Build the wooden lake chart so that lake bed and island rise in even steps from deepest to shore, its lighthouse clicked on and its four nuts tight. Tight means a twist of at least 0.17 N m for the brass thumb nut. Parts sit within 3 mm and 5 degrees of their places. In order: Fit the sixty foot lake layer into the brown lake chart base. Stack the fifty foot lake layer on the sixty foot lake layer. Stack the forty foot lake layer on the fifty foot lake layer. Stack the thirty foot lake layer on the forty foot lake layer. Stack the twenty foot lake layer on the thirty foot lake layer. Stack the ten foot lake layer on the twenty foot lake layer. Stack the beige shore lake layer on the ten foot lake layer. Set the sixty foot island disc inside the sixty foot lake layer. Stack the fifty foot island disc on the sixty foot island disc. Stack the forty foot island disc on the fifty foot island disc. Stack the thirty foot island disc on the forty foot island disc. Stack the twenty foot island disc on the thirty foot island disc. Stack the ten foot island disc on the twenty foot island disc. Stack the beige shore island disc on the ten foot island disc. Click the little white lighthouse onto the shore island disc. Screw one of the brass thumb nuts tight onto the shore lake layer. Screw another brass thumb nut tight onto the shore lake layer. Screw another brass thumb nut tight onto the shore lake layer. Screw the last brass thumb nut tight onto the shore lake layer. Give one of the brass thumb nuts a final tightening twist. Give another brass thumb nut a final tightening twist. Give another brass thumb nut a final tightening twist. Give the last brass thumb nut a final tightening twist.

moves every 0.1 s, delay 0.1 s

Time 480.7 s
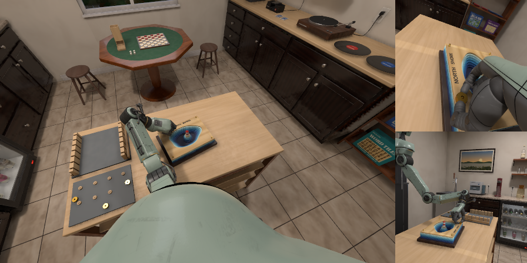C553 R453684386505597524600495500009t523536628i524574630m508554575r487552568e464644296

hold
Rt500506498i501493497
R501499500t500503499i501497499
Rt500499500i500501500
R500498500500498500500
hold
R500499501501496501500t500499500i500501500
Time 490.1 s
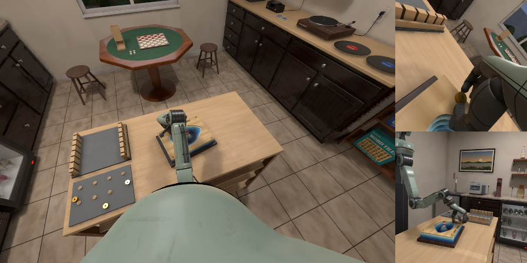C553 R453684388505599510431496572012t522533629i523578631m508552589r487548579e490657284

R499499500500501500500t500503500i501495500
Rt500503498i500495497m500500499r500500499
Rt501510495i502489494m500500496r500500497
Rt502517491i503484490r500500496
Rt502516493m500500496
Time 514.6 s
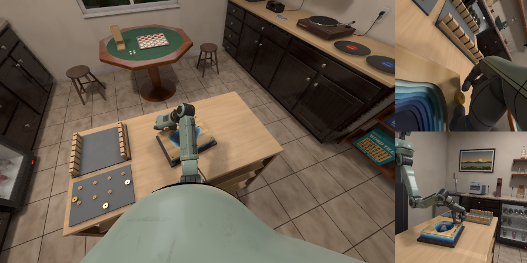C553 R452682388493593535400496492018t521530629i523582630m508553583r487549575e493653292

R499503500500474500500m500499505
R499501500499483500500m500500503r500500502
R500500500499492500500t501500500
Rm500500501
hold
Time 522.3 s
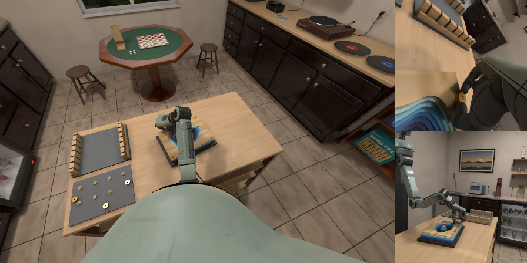C553 R453683388503596528404495527009t518536629i524574630m508554576r486552568e491655288

Rt500498500i499502500m500500501r500500501
Rt500496500i499504500
Rt502494500i499507500m500499505r500498504
Rt503496500i499507500m500500507r500498506
Rt504499500i499506501m500500507r500499506
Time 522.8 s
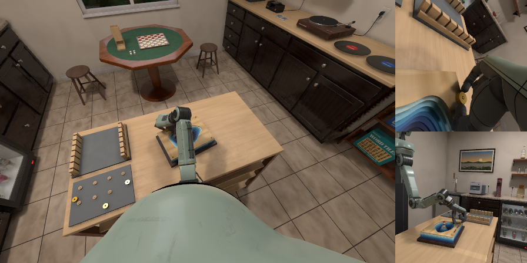C553 R453684388503596528404496527016t519531628i524580630m508554579r486551570e491655288

Ri499501500m500500507r500499506
Rt503500500i500498500m500499506r500498505
R500500500m500499505r500498504
hold
Rt501500501r500500501
R500500500500501500500t500501501i500499501
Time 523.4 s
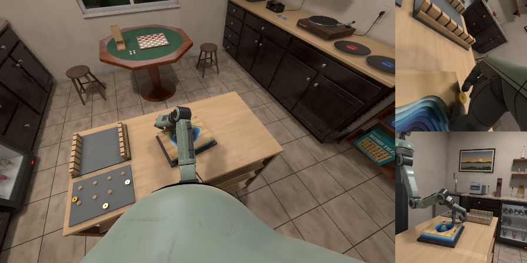C553 R453683388504596527404496527017t523531628i523581630m508553589r486548579e491655288

Rt499505500i500496500
R500500500500501500500i500495500
R500500500500501500500i501495500
R500500500500501500500t500502500i500495500
Rt500500499i500498499
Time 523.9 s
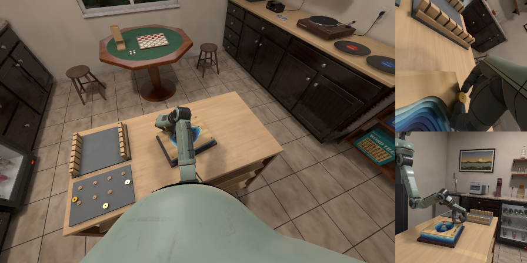C553 R453683388504596527404496529011t522535629i523577631m508553589r486548579e491655287

Rt501507497i501492496m500500497r500501497
Rt502514493i503486492m500500496r500500496
Rt501512495i502488494
R500499500499502500500t501508498i502491497m500500496r500500497
R500499500498506501500t501507498i501492497m500500496r500500497
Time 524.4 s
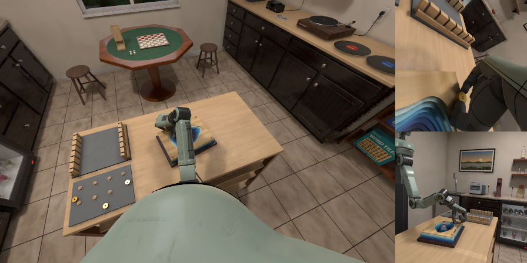C553 R453684388504596527405496530008t522536627i524574630m508553586r486548576e491655287

R501500500497512502500m500500496r500500497
R501500500495518502500m500500496r500501497
R501500501494520503500t502508497i502491497m500500496r500501497
R501500500494521504500t502510496i502489496r500501497
R501501500494521505500t502507497i501492497m500500497r500501497
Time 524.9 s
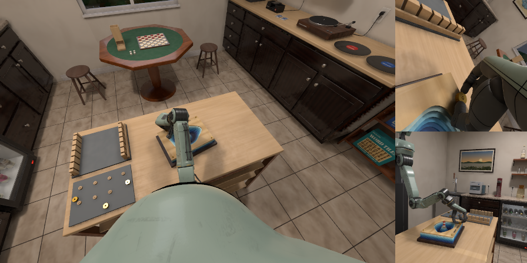C553 R453683388506598518415496553008t521536628i524574630m508553579r486549571e490656286

R501501500495521505500t502508497i501491496m500501497
R502501499496521504500t503510496i501490495r500501498
R501501499496520504500t504512495i502488494r500501499
R501501500497516503500t505514494i502486493r500501499
R501500499499510502500t506516493i503484492
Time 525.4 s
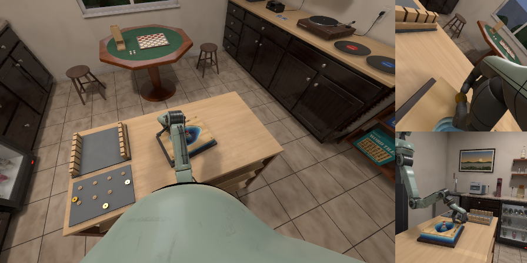C553 R453684387502600507442496581008t519537628i524574630m508554576r486551568e489658282

R501500499500505501500t507517492i503483491
hold
hold
Rt506513494i503487494
R501499500500499500500t502505498i501495498
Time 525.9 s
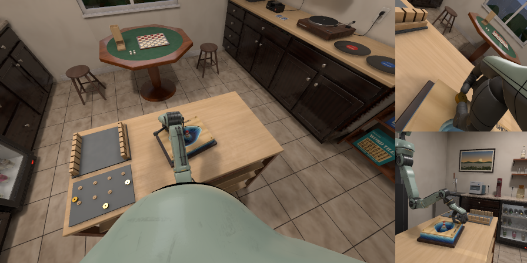C553 R453684387501600506450495586008t518537628i524574630m508554576r486552567e489658281

R501498500t500499500i500501500
R500498499
Rt500498500i499501500
R500499500500499499500
R500498500501495498500t500497500i499502500
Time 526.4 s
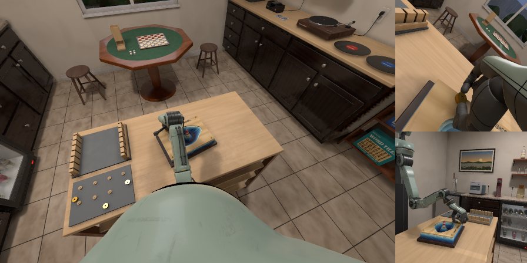C553 R453683387501600506449496586011t518535628i523576631m508554576r486552567e489658282

R500498500502489498500t500496500i499504499
R500499500504479496500t500498500
R500500500506470493500t502499500i500503499m500499505r500498504
R499501500509467493500t503500500i500501500m500499507r500499506
R499502500510467494500t503500500m500500507r500499506
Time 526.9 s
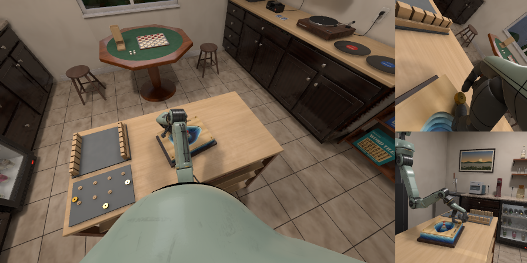C553 R453683388506599515421496561016t519532628i523581630m508553578r486550569e490657284

R499502499508473496500m500500507r500499507
R500501500505482498500t502500500m500500507r500499506
R500501500503490499500r500499505
hold
R500500500
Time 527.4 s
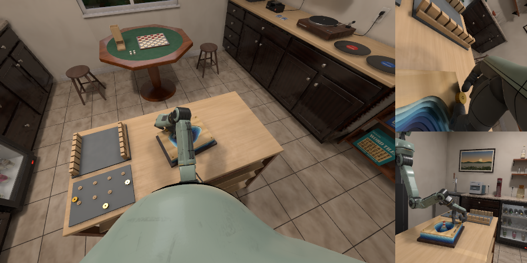C553 R453683388504596528404496528016t522532628i523581630m508553589r486549579e491656287

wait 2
R500499500m500500501
R500498500500499500500
R500498500501495500500
R500498500502490499500
R500499500504482499500
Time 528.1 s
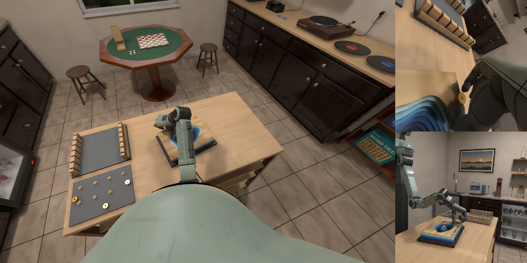C553 R453683388503596529403496525016t522532628i523581630m508553590r486549579e492655288

R500502499506474500500
R500503500505475500500
R500501501502482500500
R500500500500491500500
R500500499500497500500
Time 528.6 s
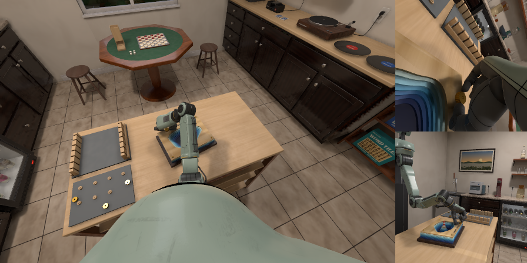C553 R452683388491593535401496486016t522532628i523581630m508553590r486549579e493652294

hold
R500500500
Rt500501500
Rt500504500i500496500
R500500500500501500500t500505500
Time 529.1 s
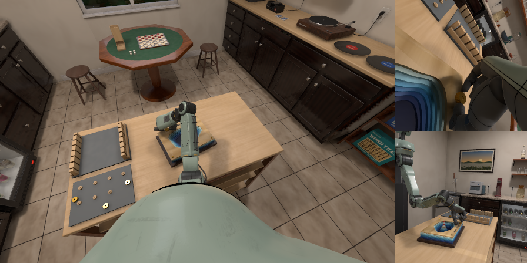C553 R452683388490593535402496483016t522532628i523581630m508553590r486549579e493651295

R500500500500502500500i501496500
Rt500498500i501496500
Rt500499500i500499500
Rt501508496i501491496m500500497r500500498
Rt502518492i503484491m500499496r500500496
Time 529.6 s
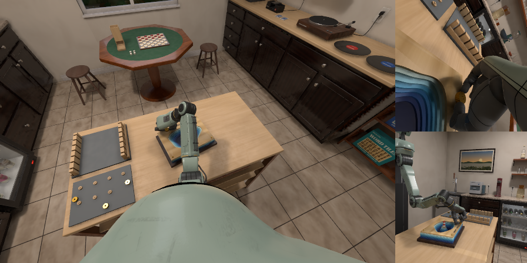C553 R452683388491593535401496485011t522534628i524576630m508553590r486549579e493652295

Rt502521490i504481489
R500500500500501500500t502517493i503484492m500500496r500500497
R500500499499503500500t501514495i502486494m500500496r500500497
R500500499499508500500m500500496r500500497
R500500500499512500500t502514494m500500496r500501497
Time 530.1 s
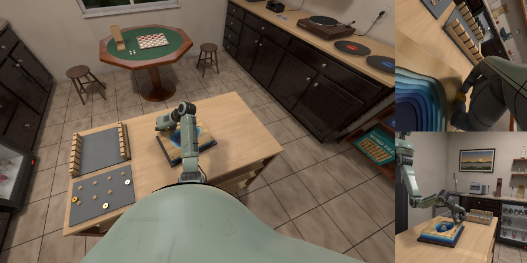C553 R452683388492593535401496487007t522537628i524575630m508552584r486549574e493652294

R500500500498511500500t502512495i502488495m500500496r500501497
R500500500498508500500t503514494i502487494m500500496r500501497
Rm500500497r500501497
R501500500500502501500t504517492i503485493m500501497r500501497
Rt505519490i504483491r500501498
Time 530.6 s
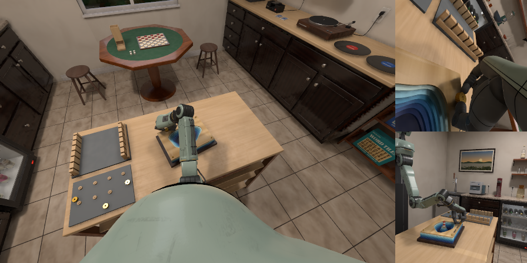C553 R452683388497594533400496504007t520537628i524574630m508552577r486550569e492654291

Rt505521489i504481490m500501499r500501499
R500500500i503480489
R500501499499502499500m500501500
R501500500499505499500
R501500501499507500500
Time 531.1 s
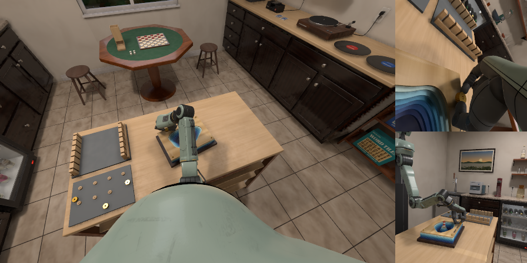C553 R452683388498594533400496506008t520537628i524574630m508554576r486551568e492654291

R501500501499508500500
R501500501499506500500t507521488
hold
hold
R501500501499504500500
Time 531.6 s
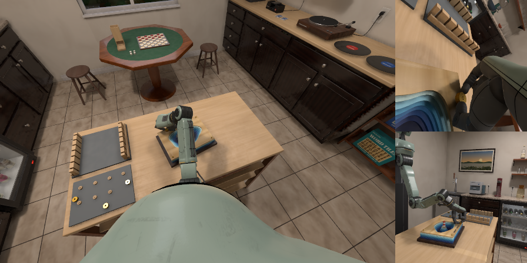C553 R453683388501595531401496515008t519537628i524574630m508554576r486551568e492655289

R501500501498508500500
R501500500498509500500
R501500500498508501500
hold
R501500500500503500500
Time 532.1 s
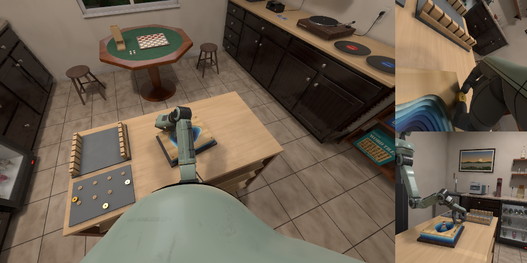C553 R453683388503596528404495526008t519537628i524574630m508554576r486551568e492655288

hold
hold
R501500500499504500500
R501500500497507500500
R501500500497508500500t508521489i504481490
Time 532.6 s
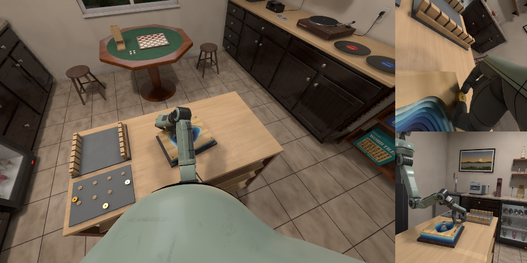C553 R453683388504596527405495530008t519537628i524574630m508554576r486551568e491656287

R501500500498508501500
R501500500499506501500
hold
hold
R501501499499504500500
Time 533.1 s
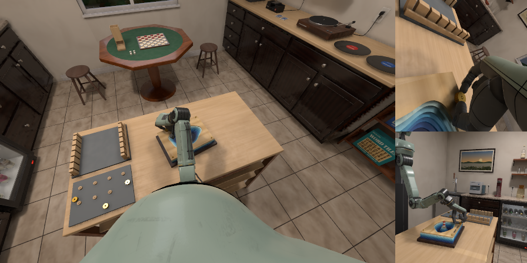C553 R453683388505597524408495539008t520537628i526574630m508554576r486551568e491656287

R501501499497507500500
R501501499497508501500t509522488i502480489
R501501499498508501500
R501501500499506500500
R500501500499503500500i504481490
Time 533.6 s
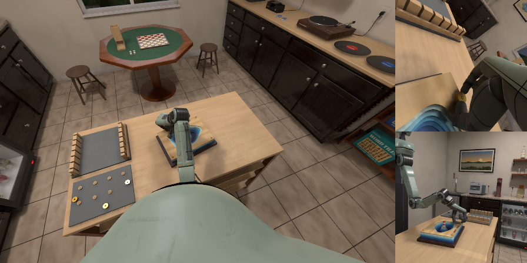C553 R453683388506598520413495548008t520537628i524574630m508554576r486551568e491656286

hold
hold
R500501498498504501500
R500501498497508501500
R500501498497510501500i501480489
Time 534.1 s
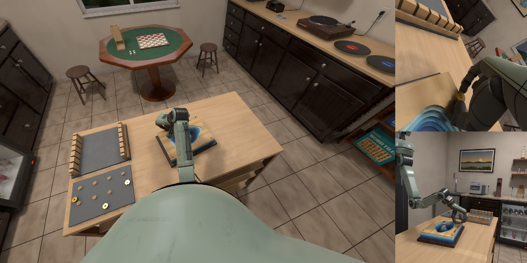C553 R453683388506598518415495552008t522538629i527574630m508554576r486551568e490656286

R500501498497509501500
R500501499498506501500
Rt509522488i504481490
hold
hold
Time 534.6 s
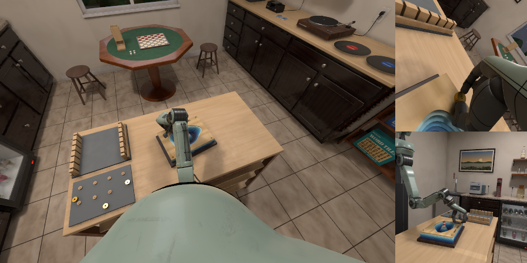C553 R454683388506599514421496561007t521538629i525574630m508554576r486551568e490656285

Rt506517492i500483491
Rt501506497i498493497
Rt499500500i499500500
Rt500499500i500501500
Ri500501500
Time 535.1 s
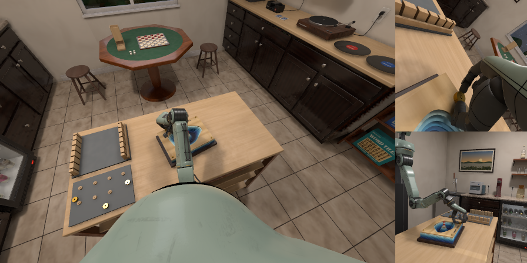C553 R454683388506599514421496562008t521537629i526574630m508554576r486551568e490656285

Rt501499500i500501500
Rt501496501i500503500
Rt501494500i499506500m500499504r500499503
Rt500494501i497505500m500498508r500498507
Rt500496500i497502500m500498509r500497508
Rt500499500m500499508r500498508
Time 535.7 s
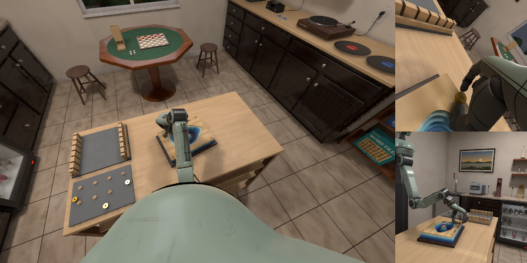C553 R453684388506599514422496562017t522531629i525581631m508553580r486550571e490656285

Rt500500499m500500506
Rt500501500i499500500r500500503
Rt500502500
Rr500500501
Rt500499500i500502500
